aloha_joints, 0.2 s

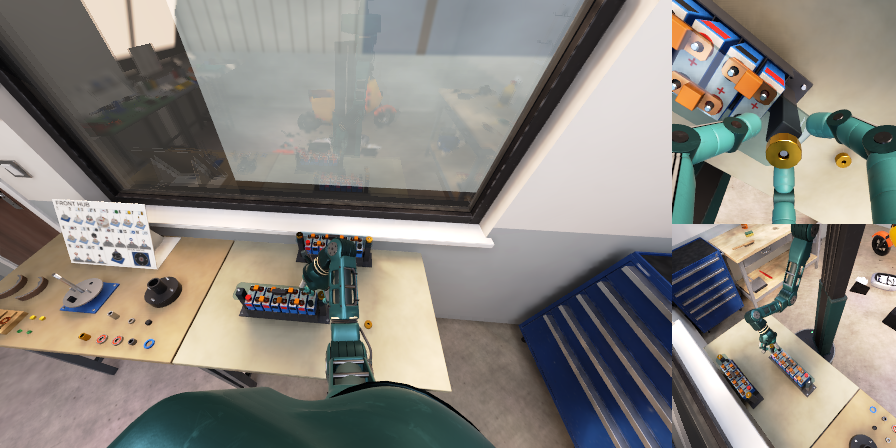R joints -36 22 91 43 -109 104, 373 298 1006, 0 0 -100, 62 -79 0, 43, tips 0 -29 152, 25 15 152, -27 16 153. Torso joints 834. Base. Head 34 46. Camera 96 44 1730, 57 39 -72, 56 -83 0
[-0.629, 0.386, 1.591, 0.742, -1.901, 1.816, 0.29, 0.000, -0.029, 0.152, 0.025, 0.015, 0.152, -0.027, 0.016, 0.153, 0.834, 0.000, 0.000, 0.000, 0.599, 0.801]

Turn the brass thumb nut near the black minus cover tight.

[-0.654, 0.390, 1.586, 0.738, -1.884, 1.833, 0.29, 0.000, -0.029, 0.152, 0.025, 0.015, 0.152, -0.026, 0.015, 0.152, 0.834, 0.000, 0.000, 0.000, 0.599, 0.801]
